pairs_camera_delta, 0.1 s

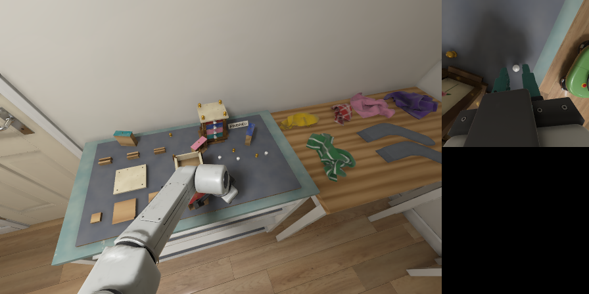R 28 172 647, 22 40 89, 71 56 -42, 26. Base. Camera 681, 0 -60 -80

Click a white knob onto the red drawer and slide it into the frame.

position x=+0 y=+3 z=+5 rotation rx=+0.0 ry=+0.5 rz=+0.7 | base forward=+0 left=+0 turn_left=+0.0
